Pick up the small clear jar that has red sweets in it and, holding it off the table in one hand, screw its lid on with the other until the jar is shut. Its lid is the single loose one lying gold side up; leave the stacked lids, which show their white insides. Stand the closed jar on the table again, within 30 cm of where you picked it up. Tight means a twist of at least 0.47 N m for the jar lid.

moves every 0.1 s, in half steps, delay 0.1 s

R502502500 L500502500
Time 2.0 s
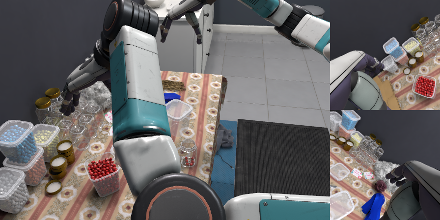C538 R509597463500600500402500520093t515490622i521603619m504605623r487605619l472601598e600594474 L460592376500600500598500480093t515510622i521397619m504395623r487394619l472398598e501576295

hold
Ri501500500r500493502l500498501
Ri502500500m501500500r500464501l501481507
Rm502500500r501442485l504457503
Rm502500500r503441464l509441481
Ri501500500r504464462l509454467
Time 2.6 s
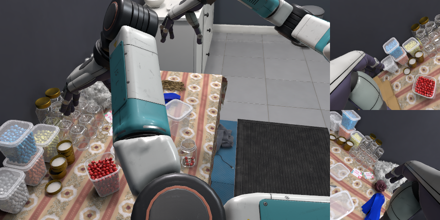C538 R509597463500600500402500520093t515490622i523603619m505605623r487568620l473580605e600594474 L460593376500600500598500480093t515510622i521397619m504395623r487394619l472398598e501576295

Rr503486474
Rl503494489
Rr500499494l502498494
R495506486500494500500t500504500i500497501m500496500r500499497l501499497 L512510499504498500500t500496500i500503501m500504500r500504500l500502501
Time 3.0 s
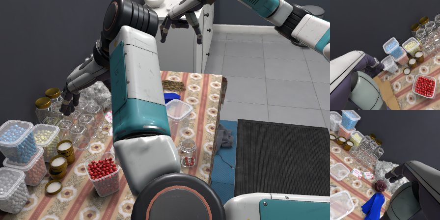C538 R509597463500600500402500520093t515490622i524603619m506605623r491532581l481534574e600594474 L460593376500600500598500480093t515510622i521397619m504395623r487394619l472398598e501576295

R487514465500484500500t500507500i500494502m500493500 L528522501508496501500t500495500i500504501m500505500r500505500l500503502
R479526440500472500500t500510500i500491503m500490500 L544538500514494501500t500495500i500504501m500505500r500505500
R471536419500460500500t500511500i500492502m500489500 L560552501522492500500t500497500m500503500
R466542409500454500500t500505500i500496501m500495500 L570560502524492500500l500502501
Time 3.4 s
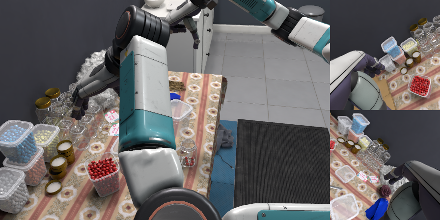C538 R506600456500600500400500508085t515497622i524597621m506598623r491531578l481532571e596597473 L465597376499600506598502483090t515505622i521400620m504400623r488399620l472401600e501581292

R465546404500450500500t500504500i500496501m500495500 L572562503526490500500
R466548407500448500500t500503500i500496501 L574564505526490500500i500501501
R466550409498446502500t500510500i500491501m500494500r500500498l501500498 L572564505526490500500e512558477
R468554411498444502500t500499500i500499500m500499500r500500499l501500500 L570566504528490501500e516560477
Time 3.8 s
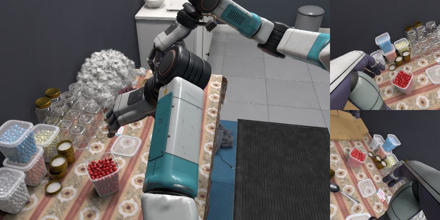C538 R498609435501600501404501470071t515504622i524591623m506590623r492531578l481532571e584606468 L481610378497597526599506491087t515504622i521401620m504401623r488401620l472403601e502596285

R470560413500442500500t500501500i500499500m500499500 L570568506530490501500e520566482
R471562417500440500500t500498500i500503500m500501500r500500501 L568570506530488501500
R475562421498438500500i500501500 L565570510532488499500
R478564428498438500500t500499500 L563572514534488501500
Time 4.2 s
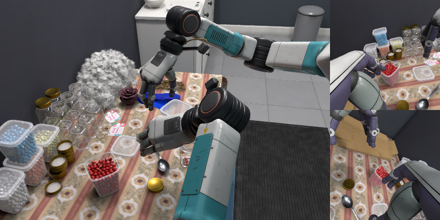C538 R491622416501600501427501432066t515507622i524588623m506588623r492531578l482532571e572615460 L496624380493588547600508501087t515504622i521402621m504401623r488401620l472403601e507611281

R482568436500438502500 L561576516534486501500e545582494
R485570444500436502500 L556578521536486501500e551580497
R488570451500436500500 L550580527540486502500e558582499
R490570457500438500500 L541580534542484502500e566582506
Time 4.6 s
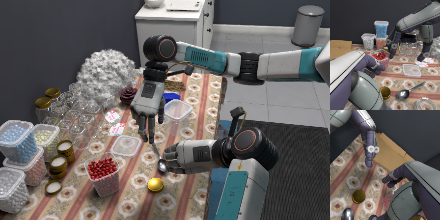C538 R487637401500600500468500405067t515506622i524589623m506589623r492531578l482532571e561621450 L510640385487573567599506513087t515504622i521402621m504401623r488401620l472403601e518630280

R493572465500438502500 L532580541542484502500e569574514
R498574474500436502500 L522570542536486501500e559558517
R502576480500436502500 L511552535528490503500e542540520
R501566486500446502500 L504532520518494502500e523522514
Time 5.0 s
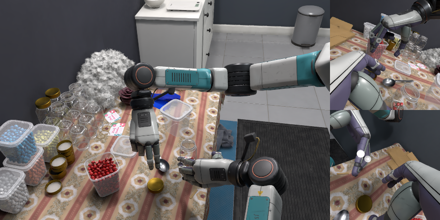C538 R485652393500600500516500401067t515506622i524589623m506589623r492531578l482532571e552623440 L517656394478549584597501525087t515504622i521402621m504401623r488401620l472403601e532646282

R503550492500460500500 Le507506507
R504530496500476500500 L500502502
hold
R502504500502498500500 L500502500
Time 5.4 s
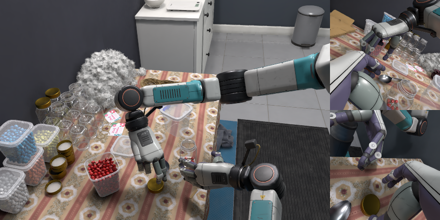C538 R486663391500600499546499411067t515506622i524589623m506589623r492531578l482532571e547624433 L517660397475542587596500528087t515504622i521402621m504401623r488401620l472403601e535649284

hold
hold
hold
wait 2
L502504500
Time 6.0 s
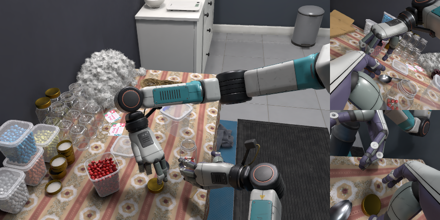C538 R486664391500600500547500412067t515506622i524589623m506589623r492531578l482532571e547624433 L517660397475542587596500528087t515504622i521402621m504401623r488401620l472403601e535649284

hold
hold
R500502500 L500502500
R498508498 L497510506
R496518496 L493520511
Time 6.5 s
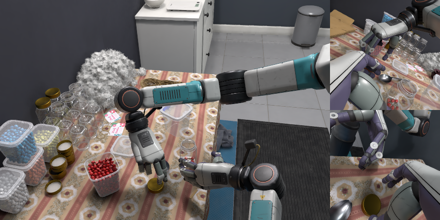C538 R486664391500600500547500412067t515506622i524589623m506589623r492531578l482532571e547624433 L517660397475542587596500528087t515504622i521402621m504401623r488401620l472403601e536649284

R496528496 L490526523
R496536496 L487530531
R498538496 L487530537e499500536
R498538496 L486524541t500498500i500502500m500502500r500501500l500499500e496498540
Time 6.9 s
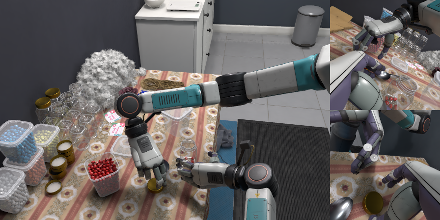C538 R485669390501600500547500412067t515506622i524589623m506589623r492531578l482532571e546625431 L515665402475542587596500528087t515504622i521402621m504401623r488401620l472403601e537651288

R500534498 L489516537t500495500i500504501m500505500r500504500l500501501e499498538
R500528500t500502500i500499500m500498500 L491512531i500502501m500505500r500504500l500502501e499500530
R500520498500500502500t500506500i500495500m500495500 L494506524t500495500i500501501m500505500r500504500l500503501e498498524
R500516498 L497504516t500496500i500503501m500505500r500504500l501504502e496498518
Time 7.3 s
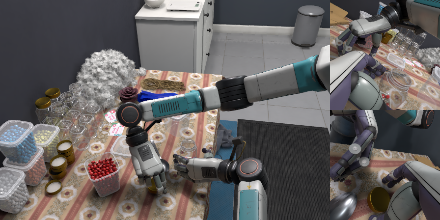C538 R485676390501600500547500412067t515507622i524589623m506588623r492531578l482532571e546627429 L512669410475542587596500528080t515500622i521405622m504405623r488404620l472404601e537651295

Ri500495500m500495500 L497502508t500496500i500504501m500505500r500504500l500502501
Ri500495500m500495500 Lt500497500i500505501m500505500r500504500
Ri500495500m500495500 Lt500497500i500505501m500505500r500504500l500502501
Rt500502500i500495500m500495500 Lt500497500i500505501m500505500r500504500l500504501
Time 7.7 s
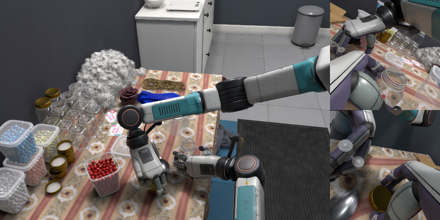C538 R485678389500600500547500412055t515512622i524582623m506582623r492531578l482532571e547628429 L512669412475542587596500528070t515495622i521409622m504411623r488409620l472407603e536650298

Rt500504500i500495500m500495500 Lt500497500i500505500m500505500r500504500l500504501
Rt500504500i500495500m500495500 Lt500497500m500505500r500504500
Rt500502500i500495500m500495500 Lt500497500i500503500m500505500r500504500l500498500
Rt500508499m500496499r500500499 Lt500497500i500505500m500505500r500504500l500497499
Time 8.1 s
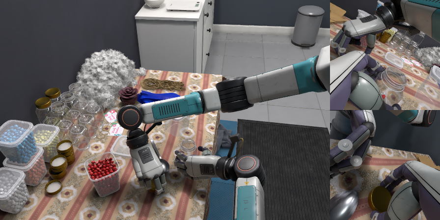C538 R485678389500600500547500412048t515513622i524576623m506576623r492531578l482532571e547628429 L512669412475542587596500528060t515492622i521416623m504418623r488414620l472411604e536650297

Rt502528493i499488498m500487496r500499496l501500497 Lt500497500i500505500m500505500r500505500l500499500
Rt504544483i498479495m500479492l502499496 Lt500497500m500505500r500505500l501503501
Rt505548479i497475494m499475490r500499496 Lt500496500i500504500m500505500r500505500
Rt505548479i497473493m499473489r500499496l502499496 Lt500501500i500505500m500501500r500505500l500504501
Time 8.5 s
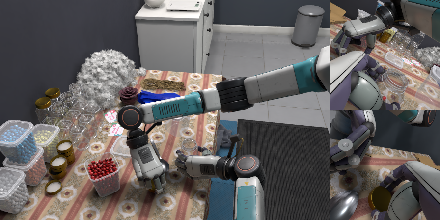C538 R485678389500600500547500412044t515516622i524574623m506575623r492531576l482532568e547628429 L512669412475542587596500528051t515488622i521421623m504423623r488420620l472410604e536650297

Rr500499496l501499496 Li500505500r500505500l500503501
Rr500499496l501499496 Li500505500r500505500
Rt506548478r500499496l501500496 Li500505500r500506500
Rr500499496l501500496 Li500506500r500501500l500503501
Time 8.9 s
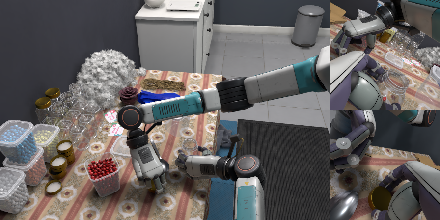C538 R485678389500600500547500412043t515516622i526573623m507575623r492529572l483530563e547628429 L512669412475542587596500528049t516490622i521426623m504424623r488425620l472414605e536650297

Rr500499496 Lt500489498m500503499r500502499l500506501
Rr500499496l500500498 Lt501469493i500513497m500509498r500505499l500508502
R502504500 Lt503454484i499523493m500513496r500507499l500509502
Rt507548477i495474493r500500497l500501498 Lt503453481i499528492m500514496r500508498l500510501
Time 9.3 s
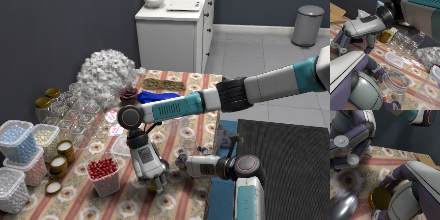C538 R485678389500600500547500412043t515516622i526573623m507575623r492528567l483530559e547628429 L512669412475542587596500528045t517487622i521428623m504426623r488426620l472420607e536650297

R500504500 Lt503452479i499531491m500516495r501509498
Ll500506500
Rt507548478r499501498 Lm501517495r501508498
hold
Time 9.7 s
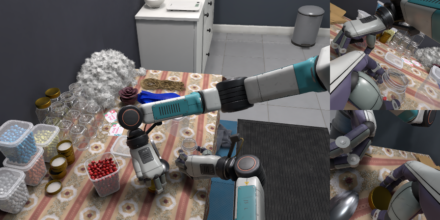C538 R485678389500600500547500412043t516517622i524574623m506575623r492528565l483531557e547628429 L512669412475542587596500528043t517485622i521427623m503426623r487427619l472430608e536650297

R500490500
R502468500 L500502500
R500436500 L500496500
R500408500 L500490500
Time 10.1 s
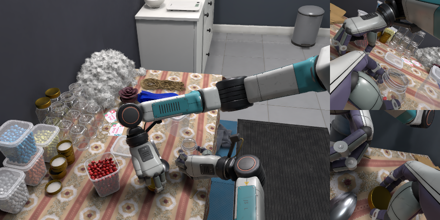C538 R485675389500600500547500412043t518516622i524574623m506574623r492529564l483531556e547627430 L512669412475542587596500528043t517485623i521427623m504426623r488427619l472432608e536650297

R500394500500498500500e486452525 L500480500
R502392500500494500500t503548478e481430532 L500474500
R504394502500488498500e475414532 L500466500t501453478r501507499
R506398503498478498500e472408522 L500462498
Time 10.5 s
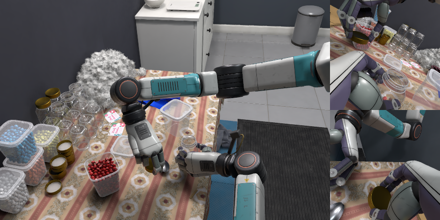C538 R485652390499600500549501413043t518516622i524574623m506574623r492529564l483531556e544617435 L511665412475542587596500528043t517485623i520427623m504426623r487427619l472432608e535649298

R506400503498466500500e469404509 L496456496500502500500
R508402505500452500500e466398495 L495450493500504500500
R511416507500442498500e467400485 L491448491500510500500
R514432505500436500500e474402482 L485448487500518502500
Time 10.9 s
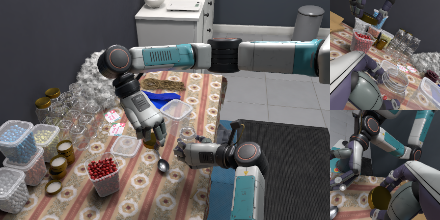C538 R486629390499600500570500429043t517516622i524574623m506574623r492529564l483531556e538597438 L511654411476543587596500526043t517485623i520427623m504426623r488426620l472432608e532647297

R514450505500434500500e482396480 L478450482500524502500
R513464507500436500500e486390477 L474456480500532502500t501453479i500532490r501509498
R515478509500438500500e494402477 L472468475500536502500
R517490510500438500500e500420478 L470476473500538502500e478462460
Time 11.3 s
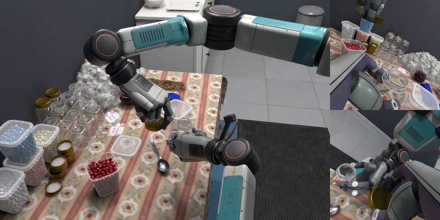C538 R489617392500600500596500471043t517516622i524574623m506574623r492529564l483531556e534574434 L507643408492543590600501508043t517485623i522427623m504426623r488426620l472432608e522637287

R517502510502438498500e502442482 L468484473500540502500e462430432
R517514510502440500500t503548478e501464488 L467492471500542500500e452400433
R515524509500448500500e504476496 L461494466500538502500e463406444
R515536507500458500500e504484498 L463502466500532502500
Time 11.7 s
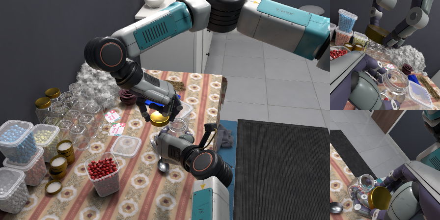C538 R493616394500600500598500518043t516516622i524574623m506574623r492529564l483531556e534561430 L501639402519543588598502478043t516485623i526429623m505426623r488426620l472432608e514622273

R510536505500470500500e502490498 L467502471500524500500
R506532503500484500500e498500498 L474502476500514500500
R504522500500494500500 L483502484
R502510500
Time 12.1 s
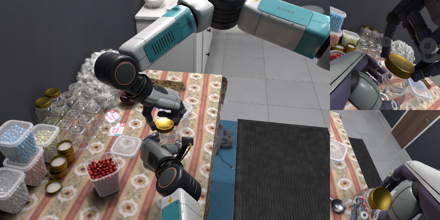C538 R495623395500600500591500540043t515516622i524574623m506574623r492529564l483531556e534560430 L494639395534543583592503460043t515485623i526429623m505426623r488426620l472432608e510610266

R500502500500500500500
L500502500t504452478r500508498
hold
hold
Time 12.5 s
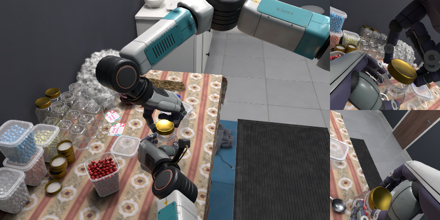C538 R495624396500600500591500541043t515516622i524574623m506574623r492529564l483531556e534561430 L493639395535543583592503460043t516485623i526429623m505426623r488426620l472432608e510609265

L502502500500502500500
R504504500498500502500 L502502500498502498500
R506506501495500506500 L502502498494500495500
R508508501493500509500 L502502498492500495500
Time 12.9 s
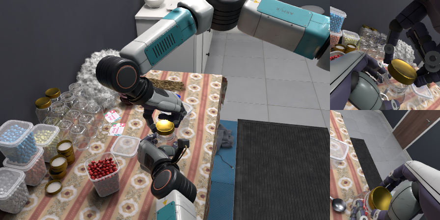C538 R495625395500600499591501541043t515516622i524574623m506574623r492529564l483531556e534561430 L493639394536543583591502459043t516485623i526429623m505426623r488426619l472432608e510608265

R506508501493500509500 L502500498492500495500
R504510500495500508500 Lt505452478i494532489r500508499
R502510500 L502502498498500498500
R498506498
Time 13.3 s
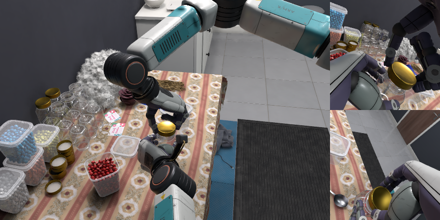C538 R496626395494600495591508541043t515516622i524574623m506574623r492529564l483531556e536561434 L493639394537546581591497460043t516485623i525428623m505426623r488426619l472432608e508603266

R496504496 Li501531491r501507499
R496504496502500498500
R496504498505500494500
R496504498505500492500
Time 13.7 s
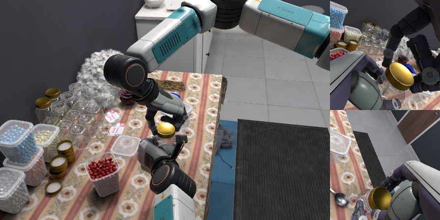C538 R495627395493600495591508541043t515516622i524574623m506574623r492529564l483531556e536561433 L493639394537546581591497460043t519485623i520427623m503427623r488428619l472432608e508602266

R498506498505500492500
R500510498505500494500 Lt500452478i499532490r501507499
R502512500502500496500
R504512500502500498500
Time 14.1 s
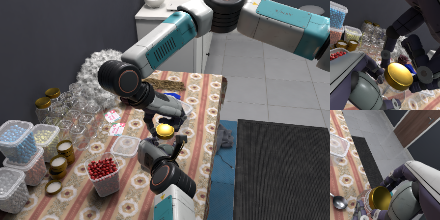C538 R495628395498600499591502541043t515516622i524574623m506574623r492529564l483531556e533563430 L493639394537546581592496460043t519485623i520427623m504427623r488428619l472432608e508602266

hold
R502506500
hold
Lt501452478i505531491r501508498
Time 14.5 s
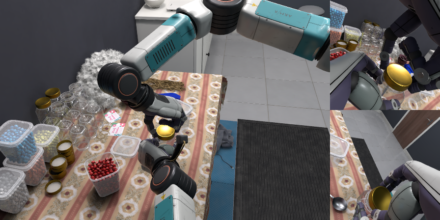C538 R495628395500600500591500541043t515516622i524574623m506574623r492529564l483531556e533563430 L494640394537546580591497460043t517485623i515427623m502427623r488428620l472432608e508602266

R502504500
R502500500 L500498500
R502494500
R502490500e502486498 Lt500453478i499532490r500508498
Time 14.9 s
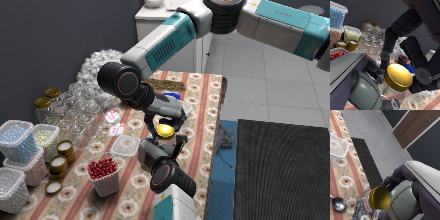C538 R495628395499600500591500541043t515516622i524574623m506575623r492529564l483531556e533563430 L494639394537546581591497460043t516485623i522427623m504426623r489427620l472432608e508602266

R502490500e502486498
R500490498e502488498
R500494500
R500498500 Lt505453479i493530490m500518494r499509498
